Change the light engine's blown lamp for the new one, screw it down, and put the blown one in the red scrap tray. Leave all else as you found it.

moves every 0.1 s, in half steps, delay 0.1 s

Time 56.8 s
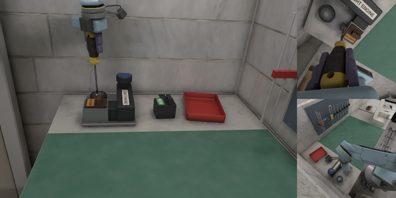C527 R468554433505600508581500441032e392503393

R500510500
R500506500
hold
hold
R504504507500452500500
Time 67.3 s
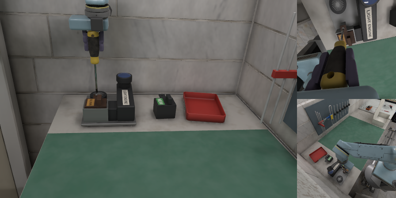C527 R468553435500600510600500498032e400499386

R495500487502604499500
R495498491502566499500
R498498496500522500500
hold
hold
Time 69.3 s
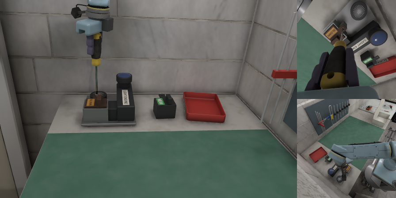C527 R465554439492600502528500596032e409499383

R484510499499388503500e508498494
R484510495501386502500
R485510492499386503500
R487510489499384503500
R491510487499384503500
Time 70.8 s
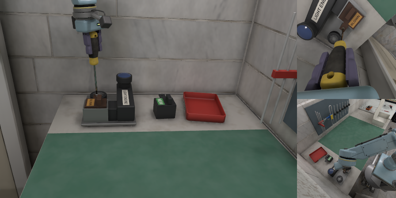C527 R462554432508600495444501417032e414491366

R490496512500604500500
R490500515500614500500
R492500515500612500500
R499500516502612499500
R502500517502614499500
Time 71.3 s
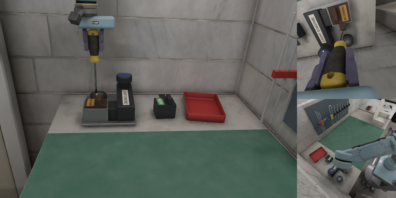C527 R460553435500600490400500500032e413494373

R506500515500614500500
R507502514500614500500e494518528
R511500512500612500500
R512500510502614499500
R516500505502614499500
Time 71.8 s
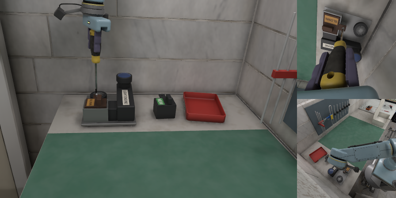C527 R462553439492600495453500588032e412498380

R514500501501614502500
R516500501500610500500
R516500496500608500500
R512500493502608499500e474498511
R512500489502608499500e468498512
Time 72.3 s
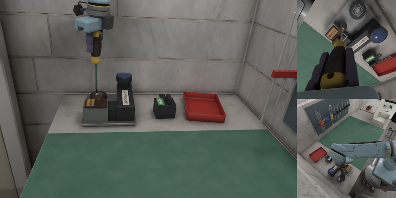C527 R466553439492600505553500585032e410499383

R508498489500608500500
R506498486500608500500
R503500485502608499500
R501500484502610499500
R499500485502612499500e456512528
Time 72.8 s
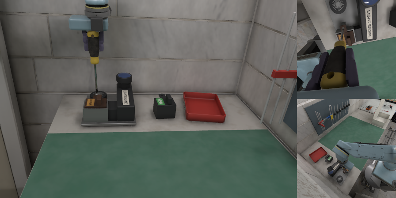C527 R468553435500600510600500498032e401499386

R495500487500604500500
R495498491500566500500
hold
hold
R500500500500500500500
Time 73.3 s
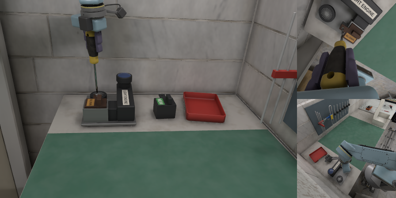C527 R468553433506600508581500441032e392502391

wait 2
R498506501
R498510501
R500510500
R501510502500492500500
R504508507500452500500
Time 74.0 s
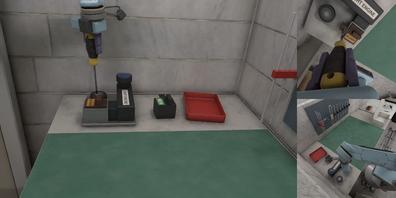C527 R467554433505600508581500441032e392502391

R507506512498408501500
R504506516498390501500
R501508515500388500500
R497508515500390500500
R495508516498388501500
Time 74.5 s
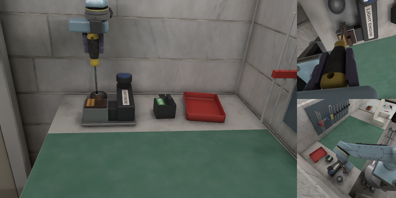C527 R468554436499600509599500514032e401499386

R491508516498388501500e529506494
R489508513500390500500e523504497
R487508509500388500500
R485508506501390502500
R484508504501388502500
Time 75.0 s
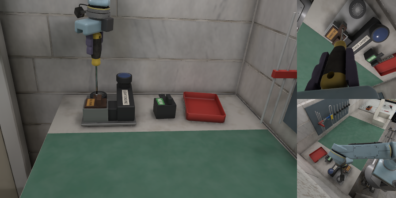C527 R465554439492600503538500592032e409499383

R484508499498388501500
R485508497498388501500
R485508492499386503500
R487508489499382503500
R490508485499382503500
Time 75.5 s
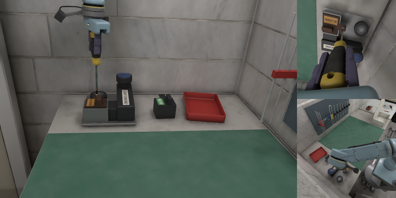C527 R461554438494600494438501579032e413498379

R494508485499384503500e499488480
R496508484496384502500
R501508484496384502500
R504508482498384501500
R509508484498384501500
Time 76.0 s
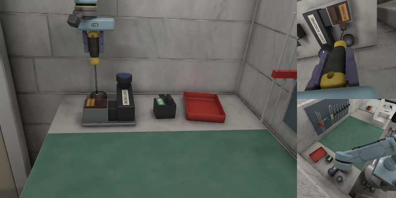C527 R460554434503600491402501481032e413494373

R511508487496386502500
R511504490496412502500
R504492495498466501500
R498486501497520499500
R492490506500572500500
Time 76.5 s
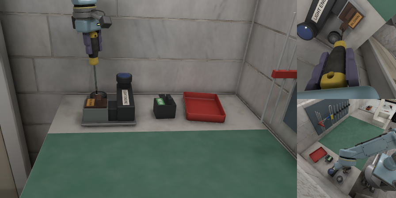C527 R462554432508600496446500416032e415491366

R489498510500602500500
R492500515500612500500
R493500517500614500500e492516536
R497500515500614500500
R501500515502614499500
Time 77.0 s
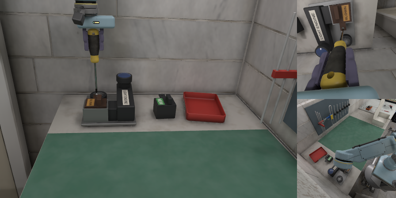C527 R460552435501600491401500489032e413494373

R507500517502612499500
R509500513500614500500
R511502512500612500500
R514500509502614499500
R514500506502614499500
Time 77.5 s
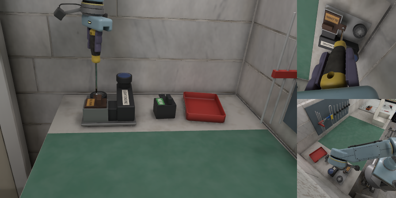C527 R462553438492600494444500583032e413498379

R514498501501612502500e488506515
R515500499501608502500
R514500497500608500500
R514500493500608500500
R511500490502608499500
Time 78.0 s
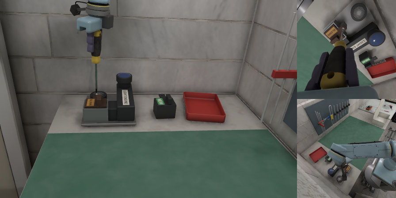C527 R466553439491600504544500590032e409499383

R510498488502610499500
R506498486500608500500
R503500485500608500500e460504519
R501500484502610499500e456508523
R497498486502610499500
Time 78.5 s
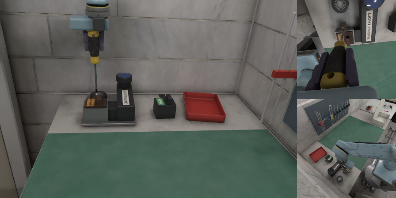C527 R468553436499600509600500508032e401499386

R497500486500604500500
R495500491500564500500
R498500496500522500500
hold
R500500500500500500500
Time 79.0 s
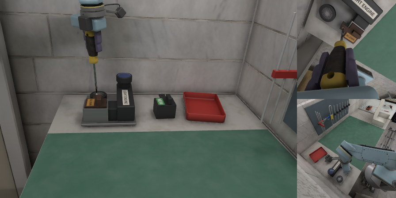C527 R467553433505600508581500441032e393501390

hold
hold
R502504499
R503508501
R501512502
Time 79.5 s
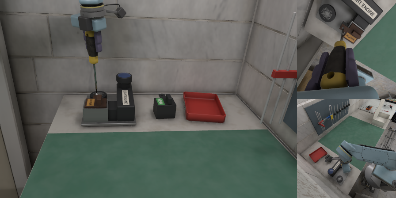C527 R467553433505600508581500441032e393501390

R501510502500492500500
R503506505500452500500
R507506512498408501500
R504506516498392501500
R501506515500388500500
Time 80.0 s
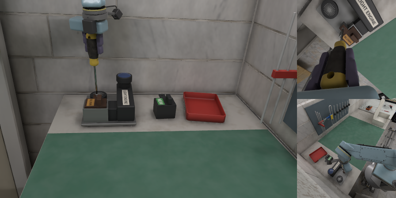C527 R468554434502600509596500473032e397500388

R497506515500388500500
R495506516498388501500
R490508515499390498500e527504495
R488508511500388500500e520504496
R485508510500388500500
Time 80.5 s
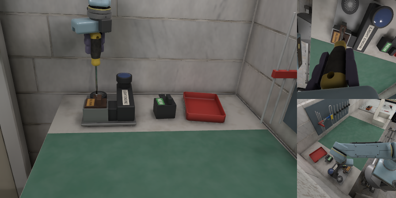C527 R467554438493600507572500569032e407499383

R486508507498388501500
R484508504500388500500
R484508499501388502500
R485508497499386503500
R486508494498384501500
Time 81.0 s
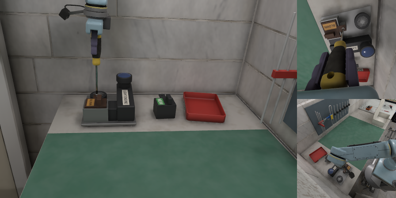C527 R463554439491600498477500597032e412499381

R487508489499384503500
R490508485499384503500
R494508485499384503500e498486479
R496508484498384501500
R501508484498382501500
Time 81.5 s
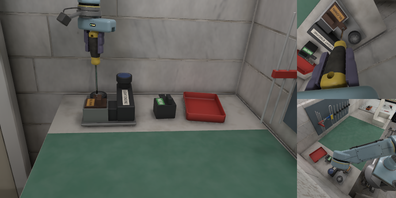C527 R460554436498600491403500525032e413496375

R505508484498382501500
R508508485498384501500
R511508487498386501500
R511502492496412500500
R505492497497464499500
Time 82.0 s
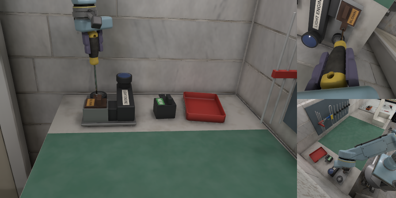C527 R461554432507600495433501425032e414491367

R498486501500520500500
R491488505500572500500
R489498513500602500500
R492500515500612500500
R497500515500614500500e492516536
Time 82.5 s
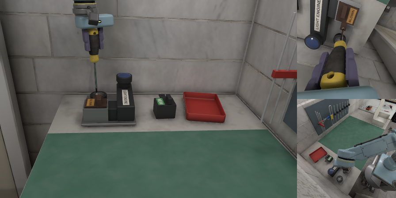C527 R461552433505600492414500449032e414492369

R497500515500614500500
R498500517500614500500
R506500515500612500500
R509502513500614500500
R511500512502614499500
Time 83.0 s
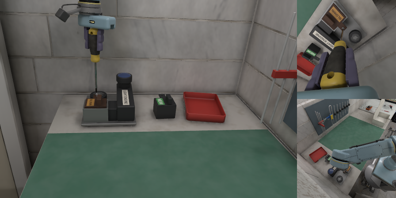C527 R460552437495600492414500552032e413497377

R514500509502612499500
R514500506500608500500
R515500503500608500500e487506514
R515500499502608499500e483504511
R514500497502608499500e481500508
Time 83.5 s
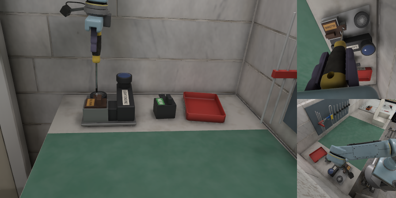C527 R464552439491600500503500600032e412499381

R514498493501608502500e479498507
R512500489500608500500
R510500488500608500500
R507498487502608499500
R504498486502608499500
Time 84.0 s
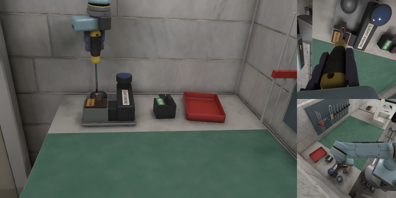C527 R468552437495600508587500549032e405499384

R501500484502608499500
R498500483500610500500e455512526
R494498485500606500500e457518530
R495500494500570500500
R498500496500526500500
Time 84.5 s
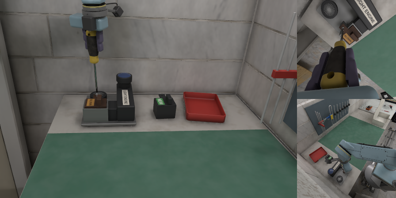C527 R468552433504600508587500451032e394501389

hold
hold
R500504500
R500510500
R501512502
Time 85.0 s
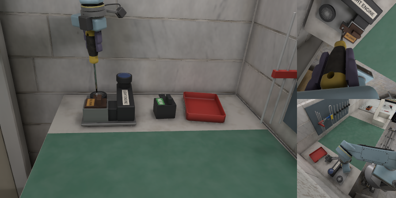C527 R468553433505600507581500441032e393501390

R501510502
R502506499
hold
hold
R504506507499454498500
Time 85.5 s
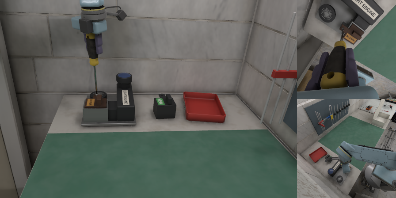C527 R468554433505600508581501441032e393502390

R505506513499408498500
R504506516500390500500
R502508517500388500500
R498508517498386501500
R495508516500386500500
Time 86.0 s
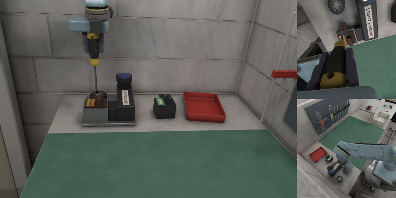C527 R468554436499600509599500512032e402499385

R490508515500386500500
R489508513500386500500
R487508509500388500500e519504497
R485508506500388500500
R484508504500386500500
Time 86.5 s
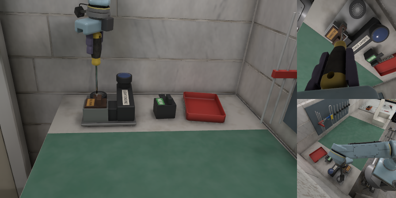C527 R465554439491600503538500593032e410499382

R484508499499386503500
R485508497499388503500
R485508492501388502500
R487508489499386503500
R491508487499382503500
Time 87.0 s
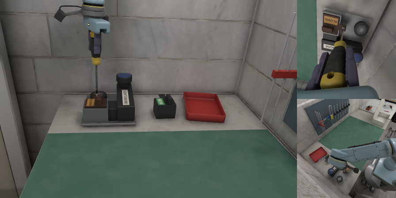C527 R461554438493600494438501579032e413498379

R494508485499380503500
R498508483499380503500e499484476
R501508484498382501500
R505508484498384501500
R508508485498386501500
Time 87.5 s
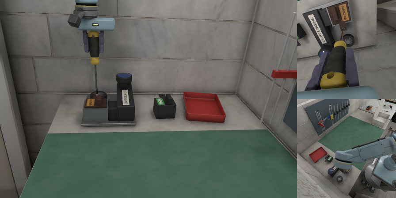C527 R460554434503600491402501480032e413494372

R511508487498386501500
R513508491498388501500
R517508493498390501500
R516508496497394499500
R511508499497430499500
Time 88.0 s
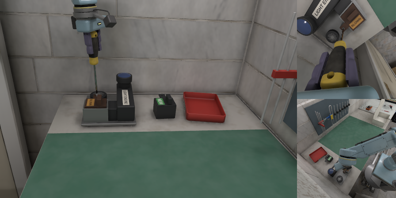C527 R463554431509600498468501405032e416491364

R506508499
hold
hold
R502496499
R502484499
R499470498503506501500
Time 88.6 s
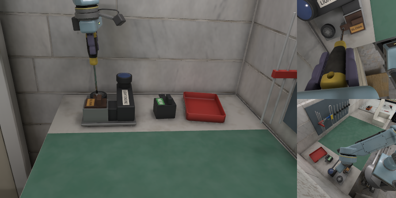C527 R464554431509600500498500400032e418490362

R496464497506520503500
R493480495511546508500
R485500492516568514500
R479510491519580515500
R477512490519582515500
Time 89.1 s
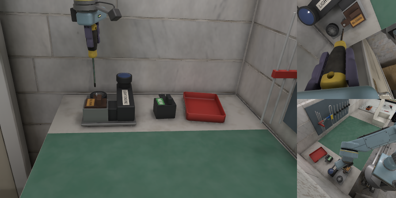C527 R462549430504600506466507406032e416488360

R471514493520582517500e466478477
R468514494522584516500
R463512499520584517500
R465512503519582519500
R471512506518582525500
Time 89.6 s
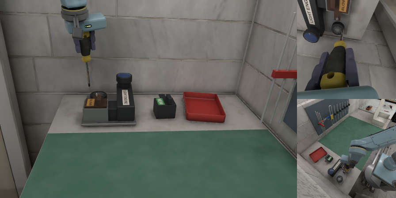C527 R454552428500597523408509461032e407483353

R475512509517582532500
R481510510515580537500
R485510510514576540500
R485510510514576540500
R484510508514576540500
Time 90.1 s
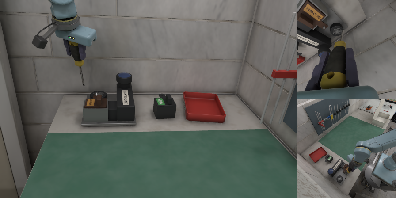C527 R448555431495592539409480535032e403481350

R484510508513576543500
R489510508512574544500
R493514508511574546500
R497516506511572551500
R505520504509568556500
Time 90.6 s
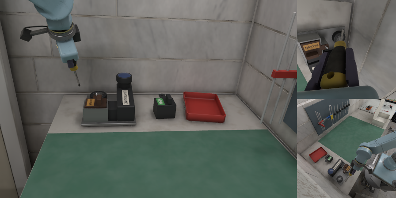C527 R444559433492584554468447578032e402480349

R513526502507564560500
R515530499508560562500e522512520
R515532494508560562500
R512534493508558562500
R511538490506558562500
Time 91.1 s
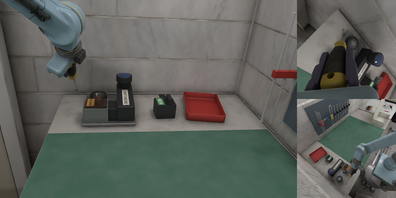C527 R447566433484573566548447570032e406483353

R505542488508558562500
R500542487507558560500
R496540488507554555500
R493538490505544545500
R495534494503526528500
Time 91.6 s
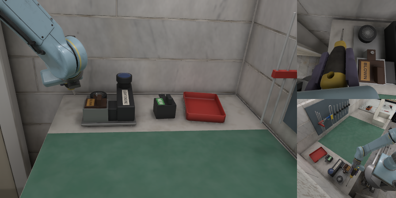C527 R448577430486560579596488526032e413486356

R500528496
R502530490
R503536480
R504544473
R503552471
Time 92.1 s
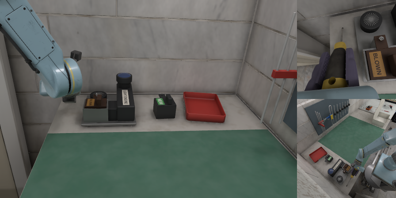C527 R448586427488557581599500515032e418489360

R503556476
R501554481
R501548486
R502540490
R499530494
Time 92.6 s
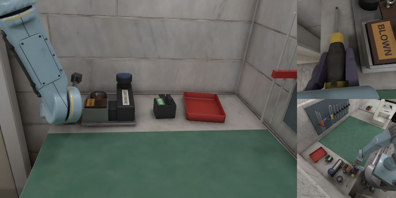C527 R449600421488557581599500515031e427496365

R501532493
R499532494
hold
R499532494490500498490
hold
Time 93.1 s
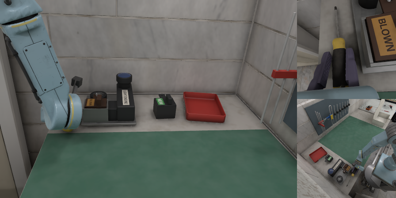C527 R449601421488554583599500515029e430498365

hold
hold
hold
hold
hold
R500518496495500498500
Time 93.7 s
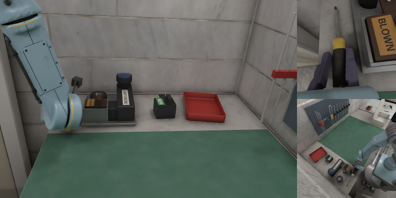C527 R449601421488554583599501514029e430498365

R500504500500500500517
R498502501
R498500501
hold
hold
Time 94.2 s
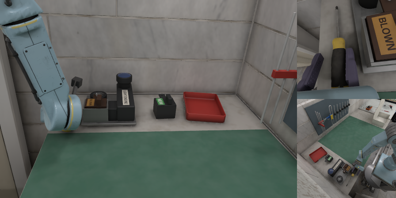C527 R449601421488553584599501514046e430498365

R504490500
R507474501
R505448502
R503428501496500500500
R503420501484500499500e427452464
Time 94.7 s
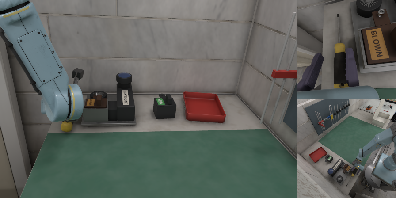C527 R450593422488554583599501514046e426494362

R508422507473500496478e418456473
R529448525465502494500
R555482544461504495500
R566506556461504495500
R564512557465502494500
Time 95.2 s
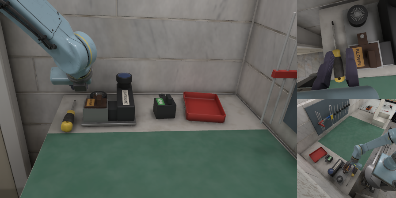C527 R458580428491576564599501513024e412487359

R548510545473502496500
R533510528483502498500
R515504512493502499500
R506502503497500499500
hold
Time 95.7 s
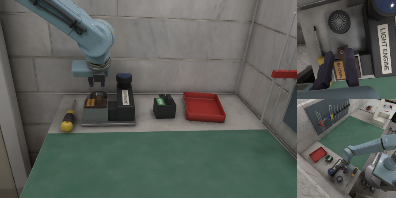C527 R468582437494586550599500512024e414494372

R498500501500500500500
hold
hold
R497506499
R496514500
R496522500
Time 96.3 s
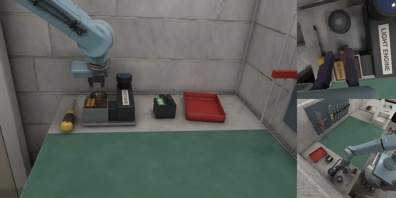C527 R467582437494587550599500512024e414494372

R493528499
R493528499
R496522500
R497514499
R495508498
